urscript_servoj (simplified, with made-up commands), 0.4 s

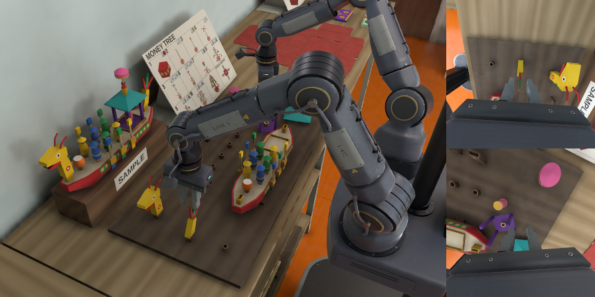R joints 11 37 8 86 -29 60 -14, 525 -279 898, 0 0 -100, 42 -91 0, 25. L joints -12 30 -27 92 -8 56 82, 487 301 929, 0 0 -100, 100 -1 0, 25. Torso joints 488. Base. Camera 81 943 1746, 33 -68 -65, -90 -44 0
right: servoj([0.1943, 0.6401, 0.1465, 1.4979, -0.5093, 1.0399, -0.2419])
right: rq_move(196)
left: servoj([-0.2062, 0.5236, -0.4672, 1.6140, -0.1356, 0.9787, 1.4393])
left: rq_move(196)
set_torso([0.488])
set_base([0.000, 0.000, 0.0000])

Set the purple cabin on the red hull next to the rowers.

right: servoj([0.1122, 0.5779, 0.1520, 1.6734, -0.5354, 0.9716, -0.1448])
set_base([0.000, 0.000, -0.0002])
